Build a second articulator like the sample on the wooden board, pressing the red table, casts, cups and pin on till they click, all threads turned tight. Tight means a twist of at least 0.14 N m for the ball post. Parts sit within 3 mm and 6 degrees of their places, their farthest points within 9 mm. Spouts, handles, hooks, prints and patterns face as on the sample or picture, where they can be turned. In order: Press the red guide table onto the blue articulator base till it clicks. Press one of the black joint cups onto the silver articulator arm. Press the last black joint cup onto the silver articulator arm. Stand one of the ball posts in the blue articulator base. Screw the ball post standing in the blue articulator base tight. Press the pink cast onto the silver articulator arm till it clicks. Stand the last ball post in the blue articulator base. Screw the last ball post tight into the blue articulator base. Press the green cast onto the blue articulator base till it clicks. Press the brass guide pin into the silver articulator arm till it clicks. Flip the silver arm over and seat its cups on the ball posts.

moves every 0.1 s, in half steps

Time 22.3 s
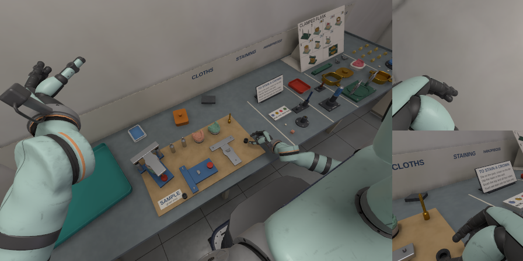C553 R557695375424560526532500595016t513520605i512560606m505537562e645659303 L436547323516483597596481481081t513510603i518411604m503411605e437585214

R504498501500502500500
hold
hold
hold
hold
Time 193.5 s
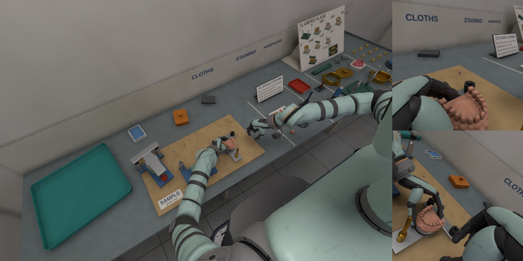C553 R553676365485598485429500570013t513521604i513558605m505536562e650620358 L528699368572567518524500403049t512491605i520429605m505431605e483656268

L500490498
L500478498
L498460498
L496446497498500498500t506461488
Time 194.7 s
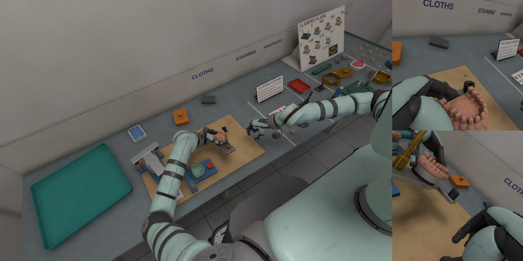C553 R553676365485598485429500570013t513521604i513558605m505536562e650620358 L514670360585552496520460410049t511491605i519429605m505430605e465646268

L459446477469502480500
L459446477470500482500
L459446477470500482500
L459448475467500480500
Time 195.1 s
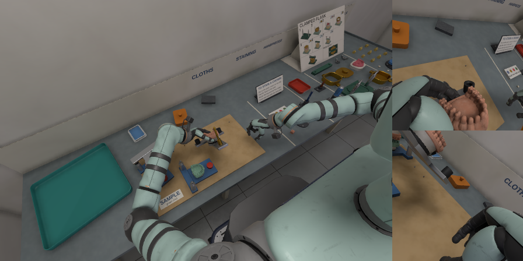C553 R553676365485598485429500570013t513521604i513558605m505536562e650620358 L506659355592537485513438422049t511491605i519428605m505430605e456637269

L459448475467500480500
L459448477470500482500
L461450479472502481500
L463452478472502481500
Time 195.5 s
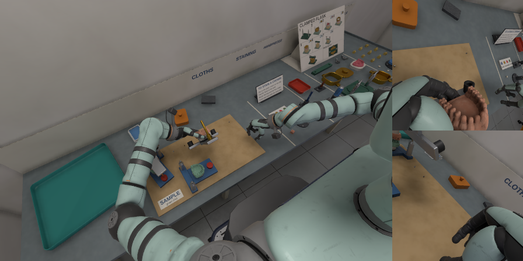C553 R553676365485598485429500570013t513521604i513558605m505536562e650620358 L497648349596520478502421439049t511491604i519428605m505430605e449628269

L468458482476500485500
L476466485482500488500
L484476488487500494500
L491484493492500497500
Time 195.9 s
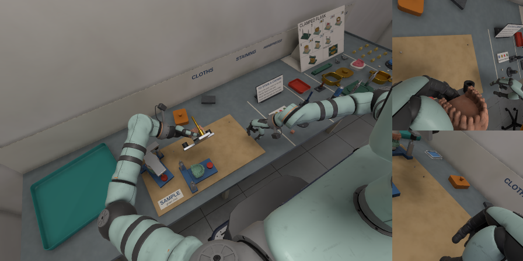C553 R553676365485598485429500570013t513521604i513558605m505536562e650620358 L492642347597510477497414449049t512491604i519428605m505430605e446623269

hold
L500494498500500498500
hold
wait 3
L501496496
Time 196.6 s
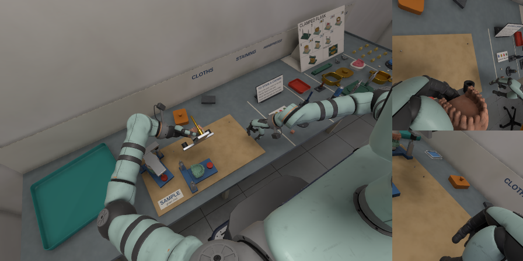C553 R553676365485598485429500570013t513521604i513558605m505536562e650620358 L492642347597509477496414450049t512491604i519428605m505430605e446622270

L503496496
hold
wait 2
Rt500499501i500502501
Rt500492502i500509502m499501510
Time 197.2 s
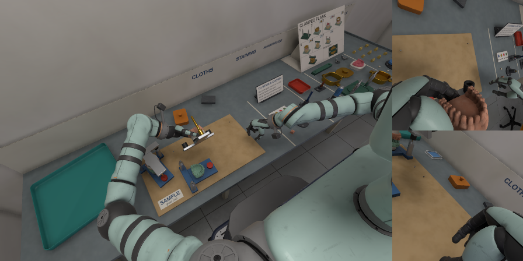C553 R553676365485598485429500570014t513520605i513559605m505536563e650620358 L492642346597509477496414450049t512491604i519428605m505430605e446622269

Rt500481502i502519502m499508527
Rt500474499i505526499m498532540
Rt500475497i505522497m500551533
Ri506514497m501541517
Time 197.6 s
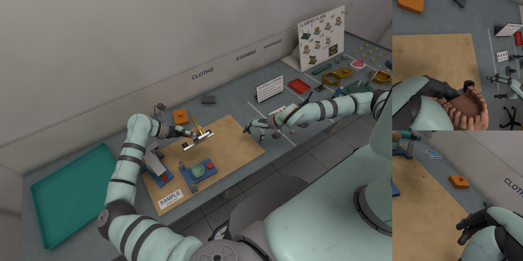C553 R553676365485598485429500570071t513495604i517585605m504571605e650620358 L492642346597509477496414450049t512491604i519428605m505430605e446622269

Rm502527503
Rm501512499
hold
Rm500503500
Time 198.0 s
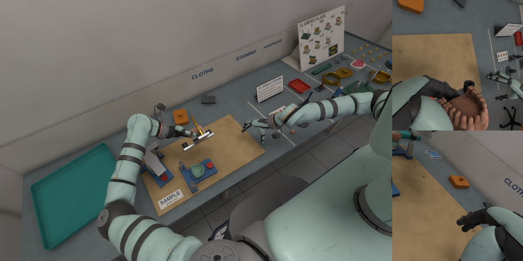C553 R553676365485598485429500570081t513489603i520589604m505590605e650620358 L492642346597509477496414450049t512491604i519428605m505430605e446622269

hold
hold
R495494495504498500500t500507501i500495501m500497500
R491490491508494499500t500510501i500492501m500495500
R482486486516488500500i500492501m500495500
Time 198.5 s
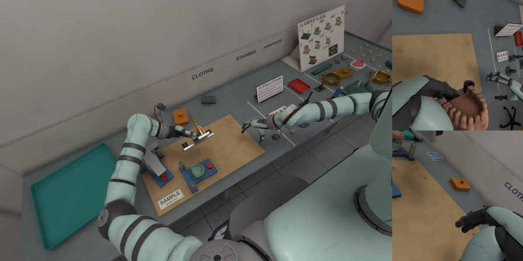C553 R551674365486598489427497568076t513496604i520583605m505586605e649621358 L492642346597509477496414450049t512491604i519428605m505430605e446622269

R473480479522484499500i500495500m500495500
R469476476526482499500m500495500
R467474474528480499500t500501500m500499500
R466474472530480498500t500500501m500497500
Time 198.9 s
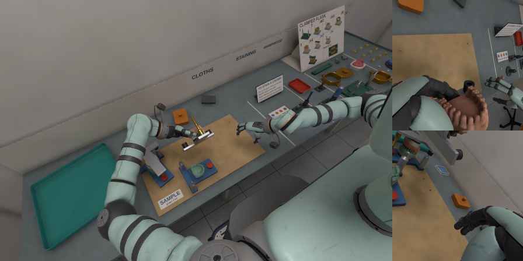C553 R544670360487599507418485555069t513500604i520580605m505582605e644625359 L492642346597509477496414450049t512491604i519428605m505430605e446622269

R466476472530480498500
R467474474528478499500
R467474474528478499500
R467476474528480499500
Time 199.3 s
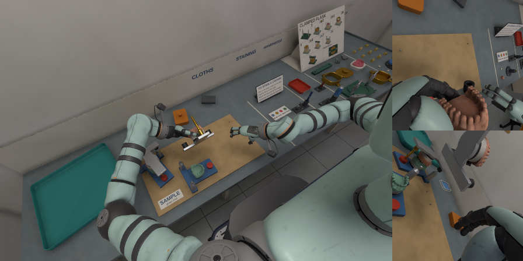C553 R538665356485596525411476539068t513499605i520580605m505580605e636630360 L492642346597509477496414450049t512491604i519428605m505430605e446622269

R467476474528480499500t500500499e459508511
R467476474530478498500
R467476474530478498500
R469476474528480499500
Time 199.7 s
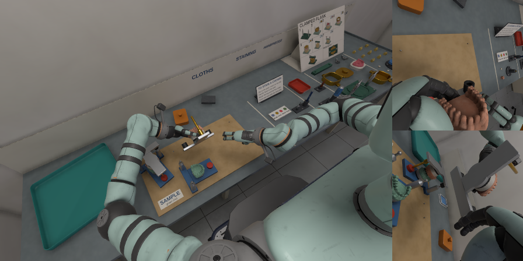C553 R529660350480587545406471515068t513499604i520580605m505580605e627632362 L492642346597509477496414450049t512491604i519428605m505430605e446622269

R469476474528480499500
R469476474528478499500
R469476476528478499500
R469476476528480499500e457488513
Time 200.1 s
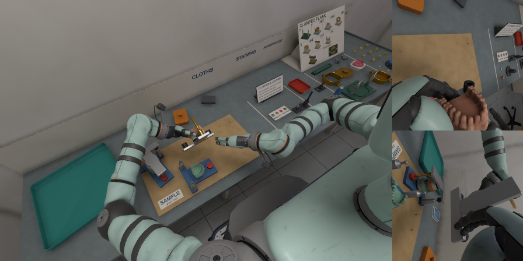C553 R521655345473576559405471493068t513499604i520580605m505580605e618632363 L492642346597509477496414450049t512491604i519428605m505430605e446622269

R467476476528480499500e455486514
R467478476528480499500e457486513
R469478476528478499500
R469476476528478499500
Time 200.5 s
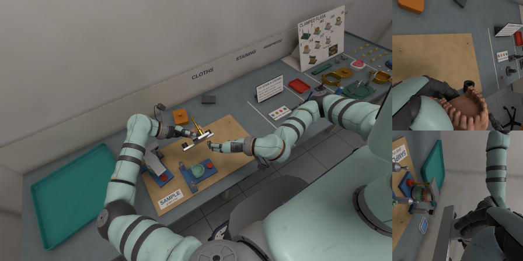C553 R513650341463562569407476472068t513499604i520580605m505580605e608629366 L492642346597509477496414450049t512491604i519428605m505430605e446622269

R469476476530480498500
R471478475530480498500
R471478477528478499500
R471478479526480499500
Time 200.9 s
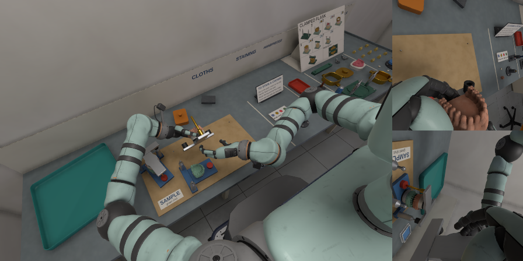C553 R507645337453547575412484455068t513499604i520580605m505580605e599625367 L492642346597509477496414450049t512491604i519428605m505430605e446622269

R475480481522482499500e465468510
R482484486516488500500e475472509
R491490491510492501500
hold
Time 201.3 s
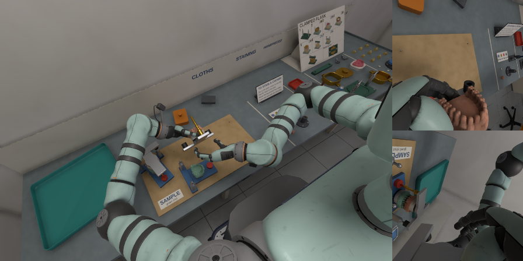C553 R502642334446537575417491445068t513499604i520580605m505580605e593620369 L492642346597509477496414450049t512491604i519428605m505430605e446622269

R502496498
R502496500500500500500
hold
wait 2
R506496497
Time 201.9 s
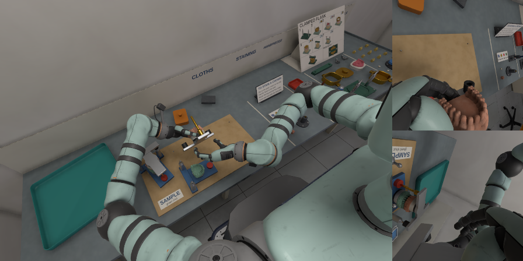C553 R502642334446537575417491445068t513499604i520580605m505580605e593620369 L492642346597509477496414450049t512491604i519428605m505430605e446622269

hold
hold
hold
R497498506
R490500515
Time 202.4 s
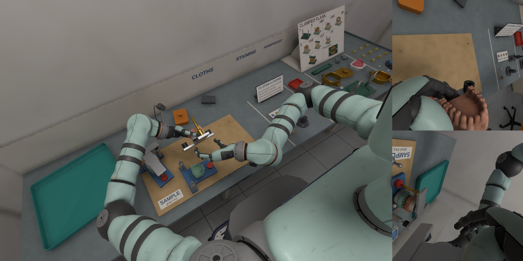C553 R501642334446537575417491445068t513499604i520580605m505580605e593619369 L492642346597509477496414450049t512491604i519428605m505430605e446622269

R485502524
R483502528t500505500i500496500m500497500
R485500526t500507500i500494500m500495500
R488500520i500494500m500495500
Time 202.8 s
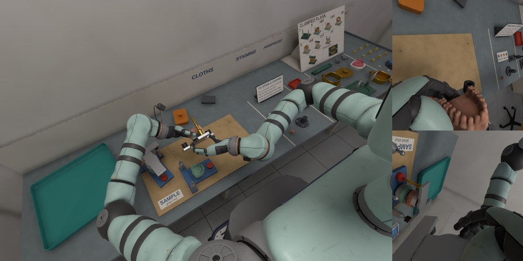C553 R497643340446537575417491445062t513502604i520577605m505578605e593616370 L492642346597509477496414450049t512491604i519428605m505430605e446622269

R495498511t500507500i500494500m500495500
R499498504t500506500i500494500m500495500
Rt500506500i500494500m500495500
Rt500500501i500499500m500495500
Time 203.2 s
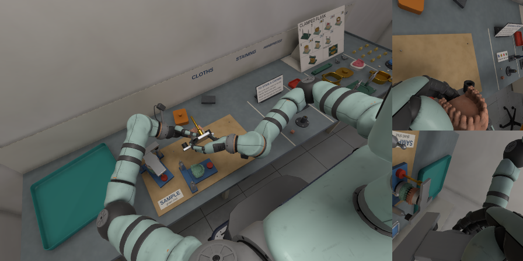C553 R496643342446537575417491445052t513507604i520572605m505572605e593616370 L492642346597509477496414450049t512491604i519428605m505430605e446622269

Rm500495500
Rt500508500i500496500m500497500
Rt501524496i499489499m500492498
Rt503537490i498482498m500485496
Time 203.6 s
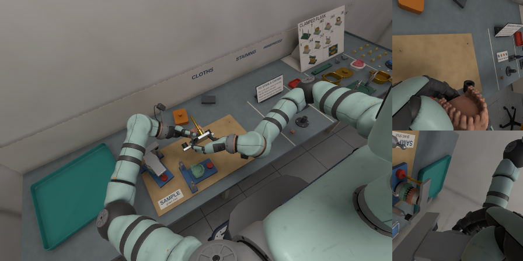C553 R496643342446537575417491445049t513508605i520571605m505570605e593616370 L492642346597509477496414450049t512491604i519428605m505430605e446622269

Rt503539488i498480497m500483495
Rt503539488i498478497m500481495
hold
Ri498478496
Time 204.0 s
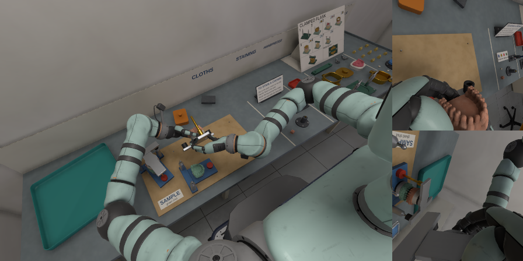C553 R496643342446537575417491445047t513510605i520570605m505569605e593616370 L492642346597509477496414450049t512491604i519428605m505430605e446622269

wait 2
Lt503480497i500511499m500510499
Lt499500500i500501500m500501500
L502494498t500501500i500499500m500499500
L504492498t500502500i500499500m500499500
L504492498t501502500i500499500m500499500
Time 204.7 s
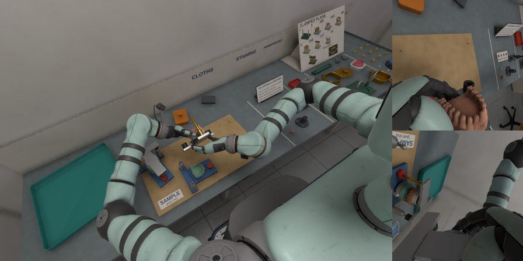C553 R496643342446537575417491445047t512510605i520570605m506569605e593616370 L492641346597509477496414450054t511493604i519425605m505427605e446622269

L500492500t501502500i500499500m500499500
L491492505t501509499i500492500m500493499
L481490510t501508500i501490500m501491500
L466486516t500506500i501490499m501491499
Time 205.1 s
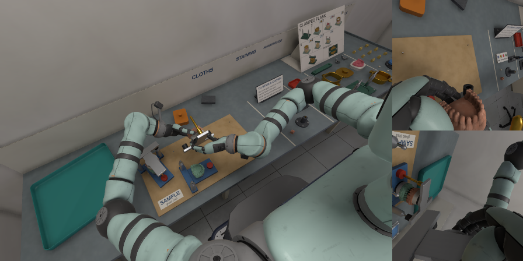C553 R496644342446537575417491445047t513510605i520570605m506569605e593616370 L489640348597508477495414450068t512499604i519417605m505420605e446620271

L452484520t500501500i501498500m501496500
L445482511500496500500t500499500i500504500m500502500
L441480497500492500500i500506500m500506500
L435476476500486502500i500506500
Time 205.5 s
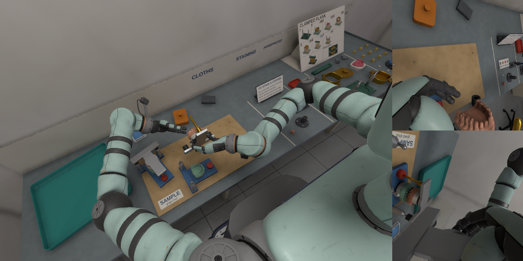C553 R496644342446537575417491445047t514510605i520570605m506569605e593616370 L477637350598508479497414450069t512500604i520418605m505419605e444616273

L433476462500482502500i500504500m500503500e474494449
R501494496498500500500 L449482464500486500500
R502496498496502500500e496494502 L471488477500492500500
R504496500 L489490491500496500500
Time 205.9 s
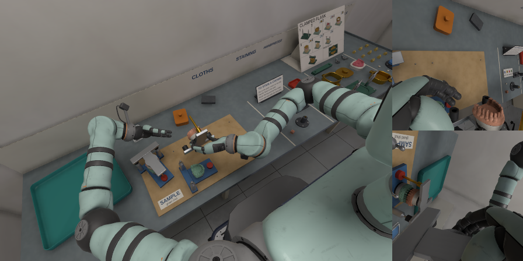C553 R496644342446538575417490445047t514510605i520570605m506569605e593616371 L466634344599509489502414450066t512500604i520422605m505422605e440614263

hold
hold
hold
hold
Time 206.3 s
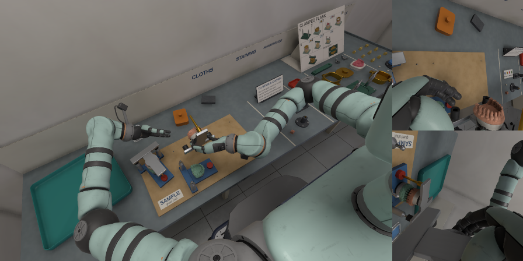C553 R496644342446539575417490446047t514510605i520570605m506569605e593615371 L465633344599509490503414450066t513500604i520422605m505422605e439614263

hold
R503494496
hold
R504494498
hold
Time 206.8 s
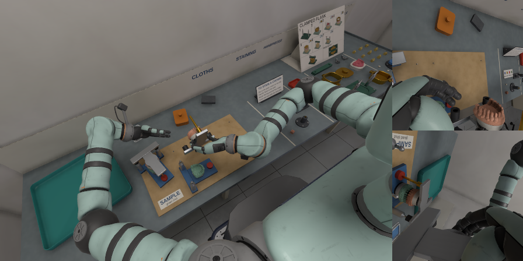C553 R496644342446539575417490446047t514510605i520570605m506569605e593616370 L465633344599509490503414450066t513500604i520422605m505422605e439614263

L506496497
hold
R502496498496502502500
R502500498488506503500
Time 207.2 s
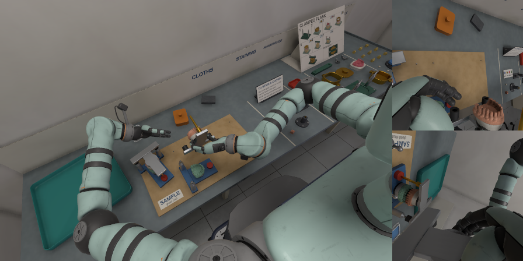C553 R496644341447540574416488447047t514510605i520570605m506569605e593616370 L465633344599509490503414450066t513500604i520422605m505422605e439614263

R502502498483508506500
R501504496477512509500
R501506496473514509500
R500508496471514510500
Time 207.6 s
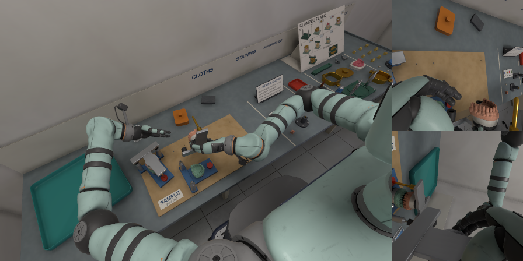C553 R495646341451551570413474459047t514510605i520570605m506569605e594623368 L465633344599509490503414450066t513500604i520422605m505422605e439614263

R500508496471514510500
R501508496471514510500t501539487i499479496m499483496
R501508496469514510500e506528481
R500508496469516510500e504528481
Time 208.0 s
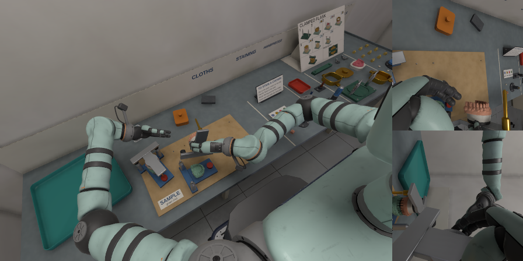C553 R495650340455564562411460477047t513510605i522570605m505569605e595631363 L465633344599509490503414450066t513500604i520422605m505422605e439614263

R500508496471516510500
R501508496471514510500
R501508496469514510500
R501508496469514510500
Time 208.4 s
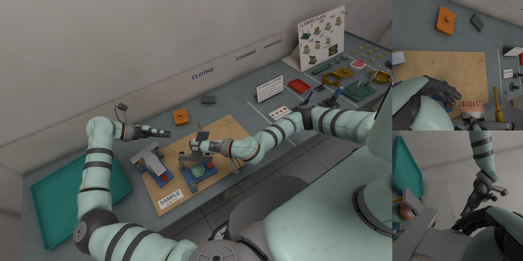C553 R494653339457575550413451498047t512510605i522570605m505569605e597638358 L465633344599509490503414450066t513500604i520422605m505422605e439614263

R502508498471514512500
R500508498471516512500
R500508496471516510500
R501506496471514510500e504520479
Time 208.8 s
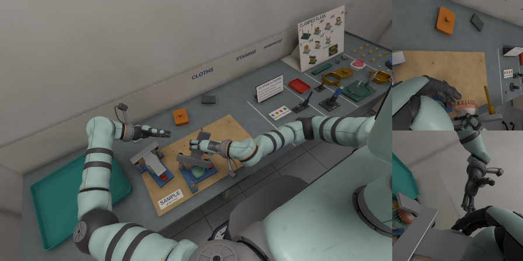C553 R493656339456582537418447520047t512510605i522569605m505569605e598645352 L465633344599509490503414450066t513500604i520422605m505422605e439614263

R502504498469514510500
R502504498469514510500
R502504498471514510500
R502502498471516510500t505539487i497480496
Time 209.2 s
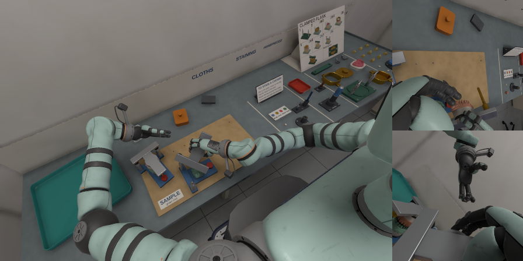C553 R493658338454586521424449541047t511510604i522569605m505569605e599649346 L465633344599509490503414450066t513500604i520422605m505422605e439614263

R502500498469516510500
R501500496469514510500
R501500496471514510500e501514478
R502500498471516510500
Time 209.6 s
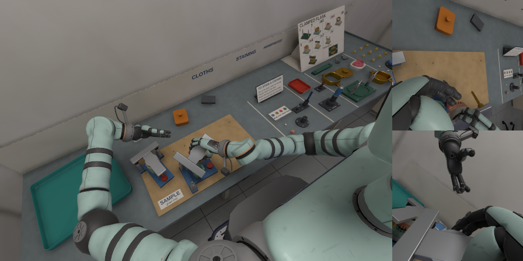C553 R492660337449586506434456561047t512510604i521569605m505569605e599654340 L465633344599509490503414450066t513500604i520422605m505422605e439614263

R502500498469516510500
R504502498469514510500
R504502498471514510500
R502500498471516510500t506539487
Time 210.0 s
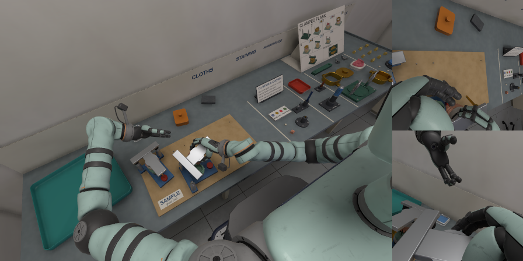C553 R492661336444582492444469577047t512510604i521570605m505569605e600658333 L465633344599509490503414450066t513500604i520422605m505422605e440614263

R501500496469516510500
R502502498469514510500e500508486
R502502498471514512500e502500502
R504502498471516510500e503498506
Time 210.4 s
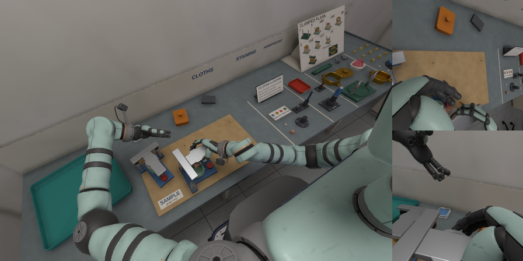C553 R491662336436574480455485588047t513510604i521570605m505569605e600660329 L465633344599509490503414450066t513500604i520422605m505422605e439614263

R504506498471514510500e503498508
R502514498475512509500e506500503
R504522498483508506500
R504530498490504503500
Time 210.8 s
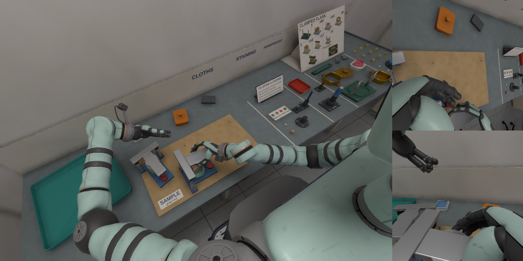C553 R491667335431567473463499593047t513510604i521570605m505569605e601660329 L465633344599509490503414450066t513500604i520422605m505422605e439614263

R504530500496502500500
R504520500
R504510500
R504502498
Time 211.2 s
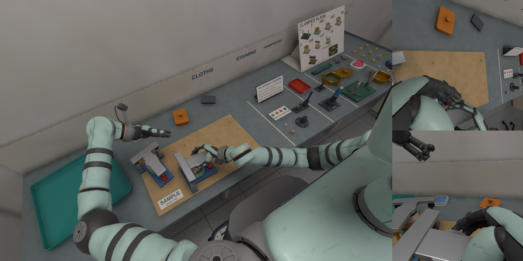C553 R491672335431567473463500593047t513510604i521570605m505569605e603661328 L465633344599509490503414450066t513500604i520422605m505422605e440614263

hold
hold
R504494500
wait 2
R504494503
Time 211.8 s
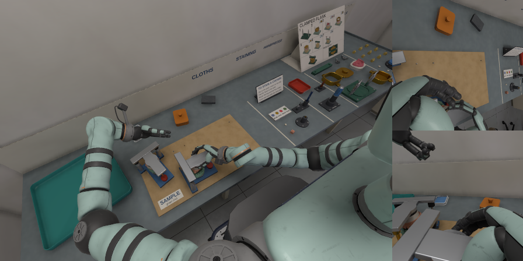C553 R491672335431567473463500593047t513510604i521570605m505569605e603661328 L465633344599509490503414450066t513500604i520422605m505422605e440614263

hold
hold
hold
R504496498500500498500
R502498498501502496500
